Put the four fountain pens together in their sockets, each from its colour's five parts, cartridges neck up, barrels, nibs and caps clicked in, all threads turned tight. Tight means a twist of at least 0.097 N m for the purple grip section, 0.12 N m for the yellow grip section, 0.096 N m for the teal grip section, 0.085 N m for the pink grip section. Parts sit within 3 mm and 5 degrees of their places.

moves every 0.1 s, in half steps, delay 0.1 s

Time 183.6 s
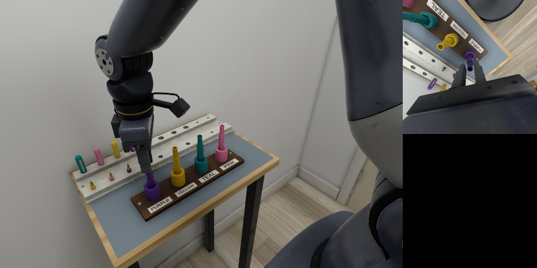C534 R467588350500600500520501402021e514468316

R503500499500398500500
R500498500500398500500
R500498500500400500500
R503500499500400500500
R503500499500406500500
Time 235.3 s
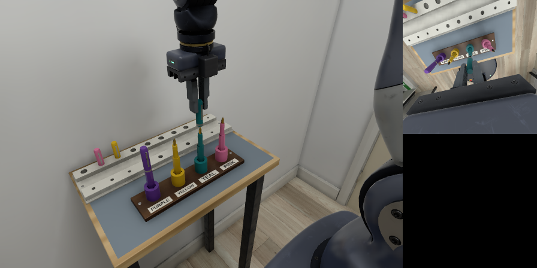C534 R495567372499600500579500561015e534460314

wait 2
R502508501
R501516503
R501522503
R503524499
R503520499
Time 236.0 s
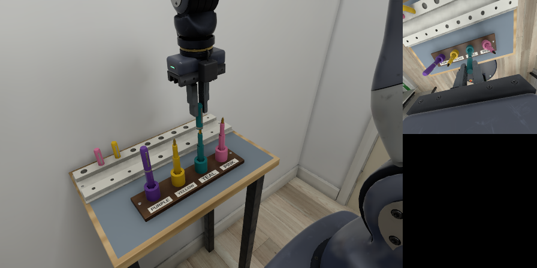C534 R495570372500600500579500561015e533461316

R503514499
R500506500
hold
hold
R503500499
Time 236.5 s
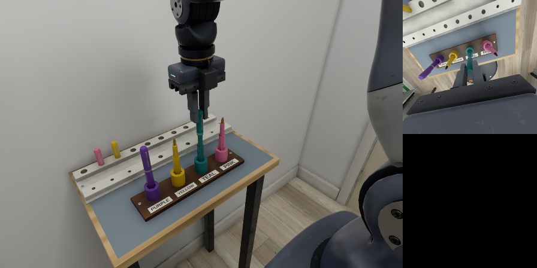C534 R495573372500600500579500561015e532462317

R503500499499500502500
R507502504492500512500
R512506508484500519500
R510508507488500514500
R505510503
hold
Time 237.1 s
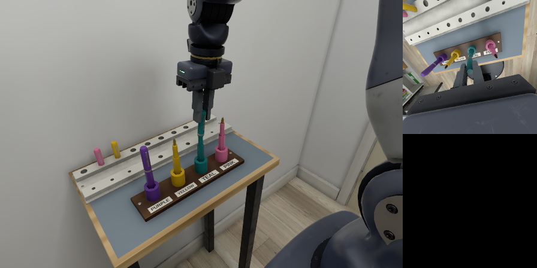C534 R496574373490599492578513561015e534463321

hold
hold
R497504496507500490500
R494508495513500484500
R494512495513500484500
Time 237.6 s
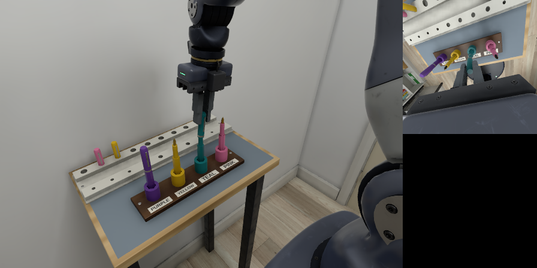C534 R496575373492599494579510561015e533463321

R497516496509500491500
R499520497505500496500
R501522498
R501522498
R501520498
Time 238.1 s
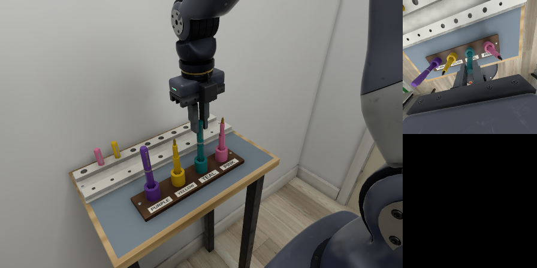C534 R495580372500600501579499561015e529464321

R500520500
hold
R502512501
R503502499
R503498499
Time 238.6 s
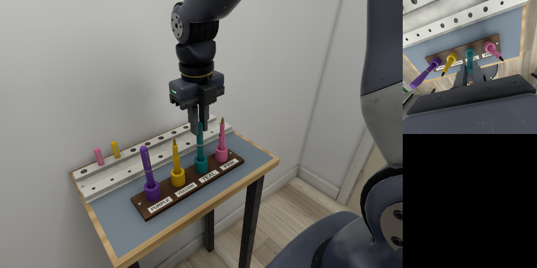C534 R494581372500600501579500561015e529464322

R502496501
hold
hold
R500498500500500500513
hold
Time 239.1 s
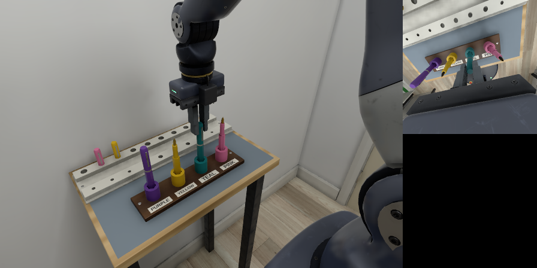C534 R495581372500600500579500561015e529464321

hold
R503500499
hold
hold
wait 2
R501482498
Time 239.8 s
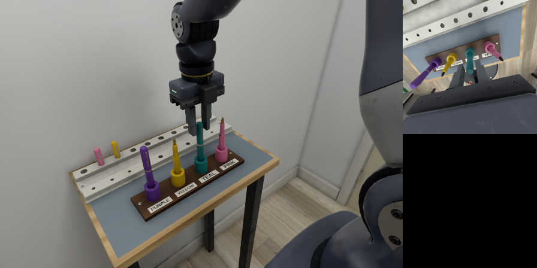C534 R495581372500600500579500561028e529464322

R500462500
R496444500
R485438503
R454466510
R424504517
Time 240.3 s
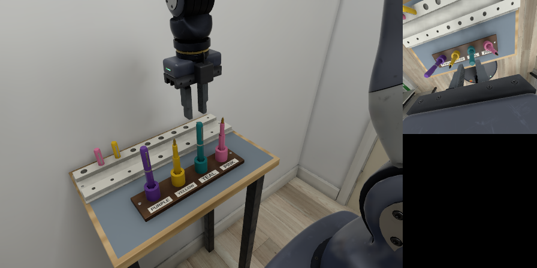C534 R492569373500600501579500561028e532461317

R411528520
R414536519
R415538517
R417540518
R417544518
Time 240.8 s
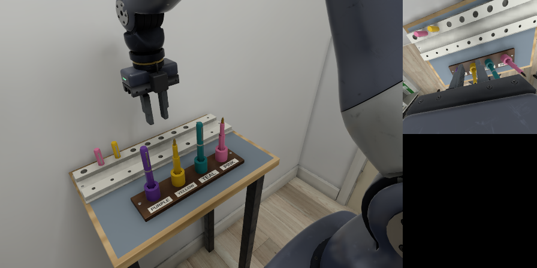C534 R468577378500600500579500561028e517470326

R418544519
R418544519
R424542517
R433538513
R444534512
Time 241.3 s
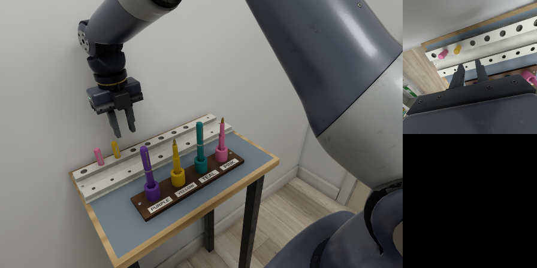C534 R445590383500600500579500561028e501486334

R461526510
R477518506
R490508502
hold
hold
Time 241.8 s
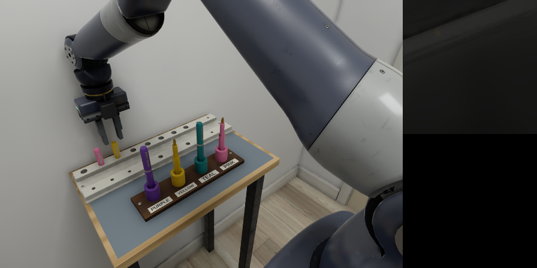C534 R437595385500600500579500561028e493496337

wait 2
R503514499
R501528498
R501530498
R503522499
R503514499
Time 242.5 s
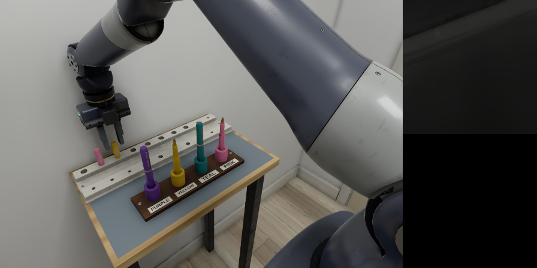C534 R437600385500600500579500561028e492498338

R502506501
hold
hold
R503498499500500500472
hold
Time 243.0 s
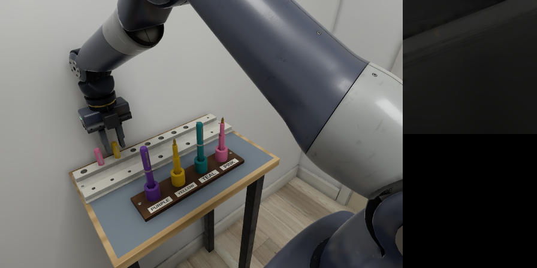C534 R437602385500600500579500561028e492499338

hold
hold
hold
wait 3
R503482499
R505462498
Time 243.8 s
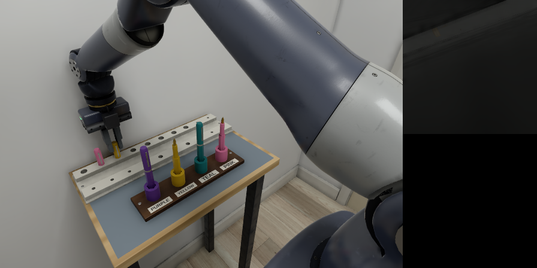C534 R437602385500600500579500561015e492499338

R519444489
R537436481
R552436473
R564438467
R570440464
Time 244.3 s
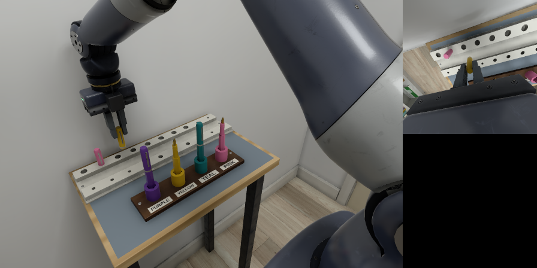C534 R445587380500600501579500561015e499487333

R571442462
R572448460
R575450459
R575452459
R574456461
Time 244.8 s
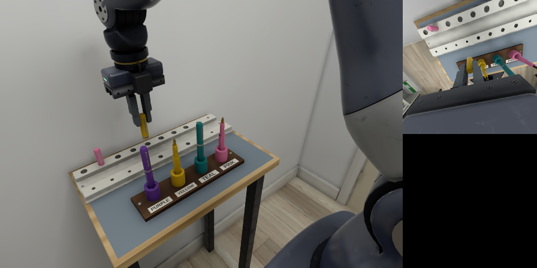C534 R465572369499600501579500561015e516469322

R567466465
R556476470
R540490478
R527502487
hold
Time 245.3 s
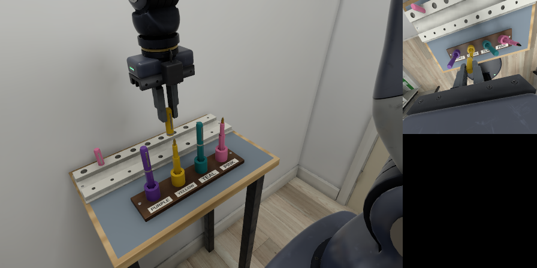C534 R480566361500600501579500561015e529461311

hold
hold
R504510500
R507518499
R504522500
R503524499
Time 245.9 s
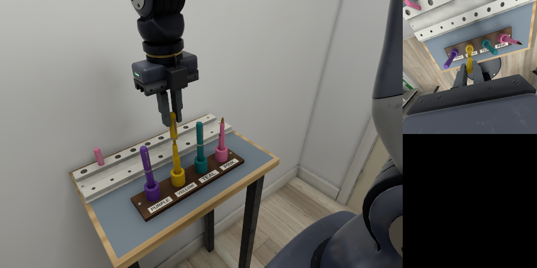C534 R481568361500600500579500561015e529461312

R503520499
R502514501
hold
hold
R502500501
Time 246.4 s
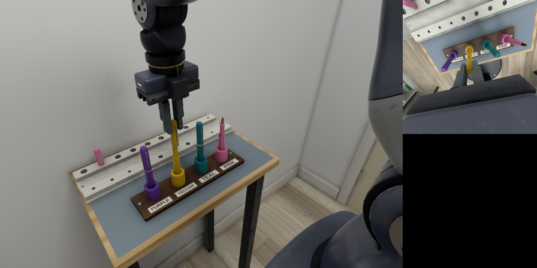C534 R481572361500600500579500561015e528462313

R503496499
R500500500
R500504500
R502504501
R503504499
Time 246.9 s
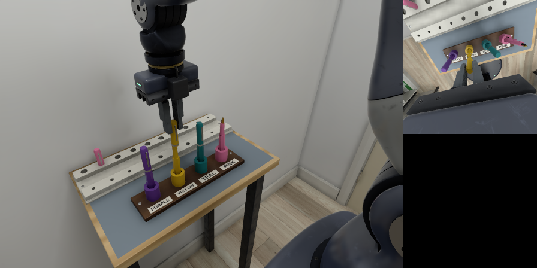C534 R481572361500600500579500561015e528462313

hold
hold
R503500499
R503496499
R502500501
R500504500
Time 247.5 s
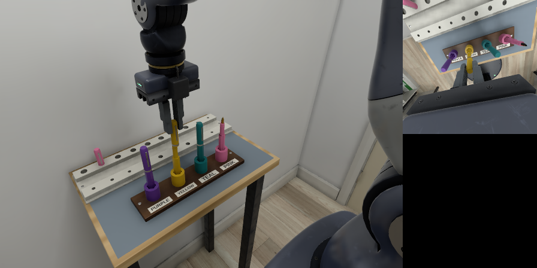C534 R481572361500600500579500561015e528462313

R500504500
hold
hold
R503500499
R503494499
R502474501
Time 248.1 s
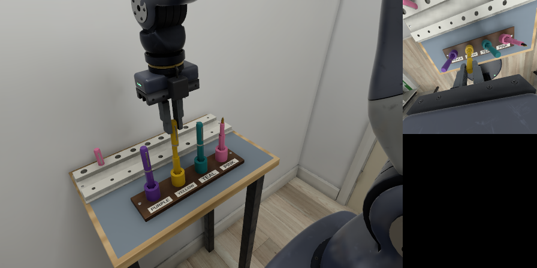C534 R481572361500600500579500561015e528462313

R502460501
R503470499
hold
R500498500
hold
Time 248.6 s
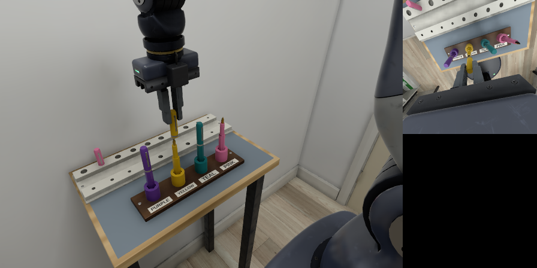C534 R482566361500600500579500561015e530460311

hold
R500508500
R497516501
R497522501
R500522500
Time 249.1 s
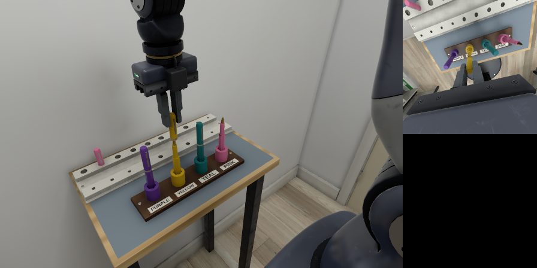C534 R481569361500600500579500561015e529461312

R500520500
R500514500
R503506499
R503504499
hold
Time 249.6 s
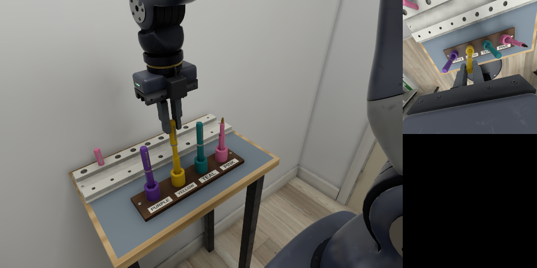C534 R481572361500600501579500561015e527462314

hold
R503498499
R503494499
R503498499
R500506500
hold
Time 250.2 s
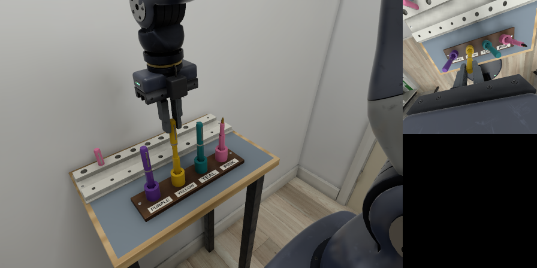C534 R481572361500600500579500561015e527462313

hold
hold
R509502505492498512500
R515506510485498521500
R512508508487500516500
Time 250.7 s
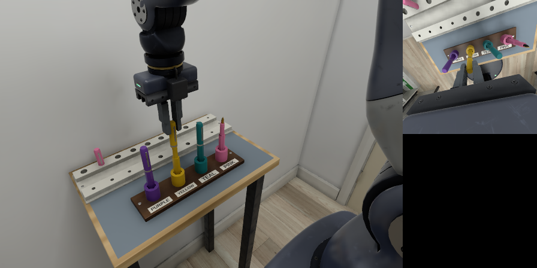C534 R481573361497600498578504562015e528462314

R505510503
hold
hold
hold
R498504499509500491500
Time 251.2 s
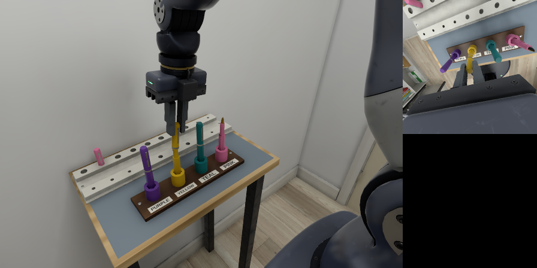C534 R482575362489599492578513561015e529462317

R494506495514500485500
R494512495512500486500
R496518495507500490500
R499520497505500496500
R501522498
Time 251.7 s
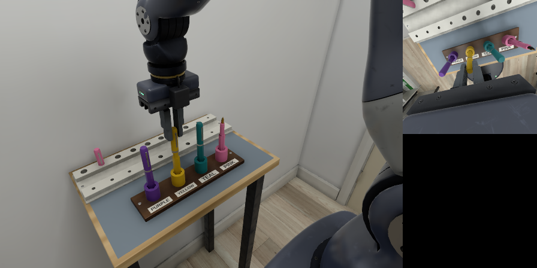C534 R481578361499600500579501562015e525463316

R503522499
R503520499
R503522499
hold
R503512499
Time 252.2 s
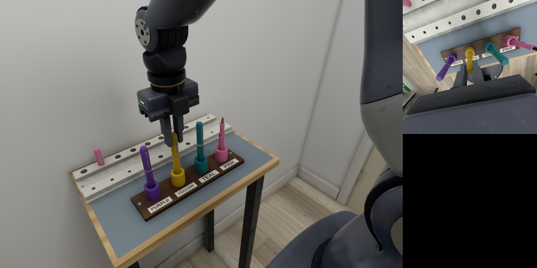C534 R481581361499600501579500562015e524464317

R503502499
R503498499
R500496500
hold
R500496500500500500500
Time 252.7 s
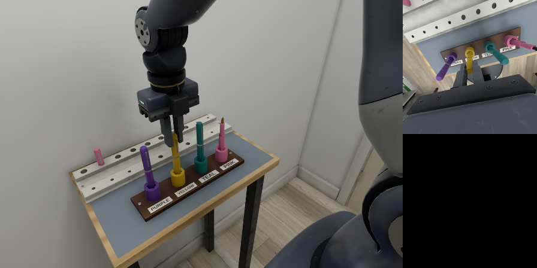C534 R481581361500600501579500562015e524464317

hold
hold
R502498501500500500513
hold
R503500499
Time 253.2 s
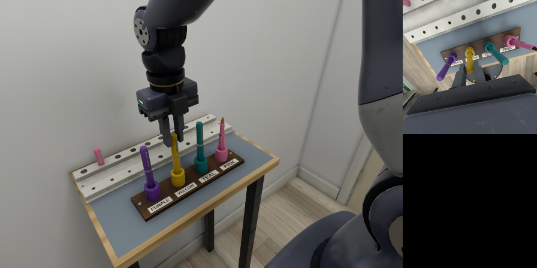C534 R481581361500600500579500562024e524464317

hold
hold
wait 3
R501482498
R500462500
R499440502
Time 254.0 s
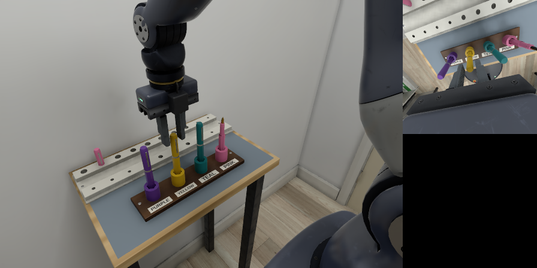C534 R481578361500600500579500562028e524464317

R492432503
R461454511
R426488523
R414518528
R414530528
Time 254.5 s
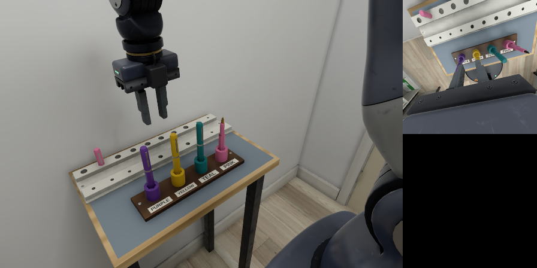C534 R469568365500600500579500562028e524463315

R417538527
R418542525
R422544525
R423546524
R425550524
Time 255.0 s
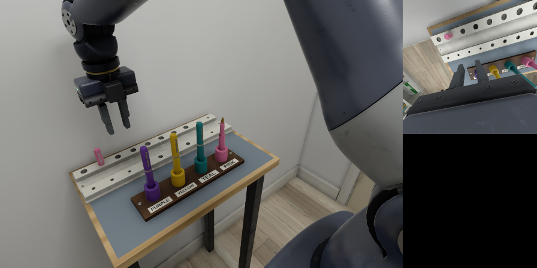C534 R446579372501600500579499562028e505477325

R428552522
R441548519
R454542515
R470534510
R484524505
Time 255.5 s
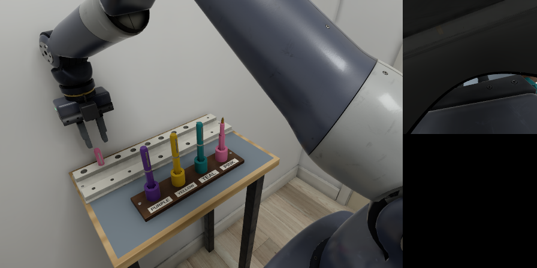C534 R429593377501600500579500562028e491495332

R495512502
hold
hold
hold
hold
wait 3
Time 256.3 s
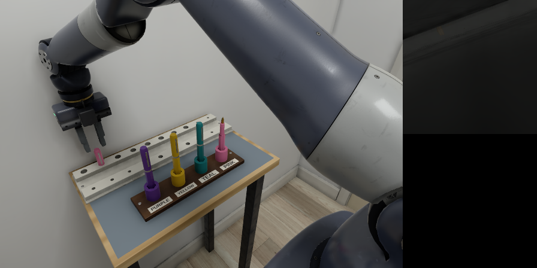C534 R428595378500600500579500562028e489498333

hold
R503512499
R503528499
R502532501
R502524501
R503512499
R503504499
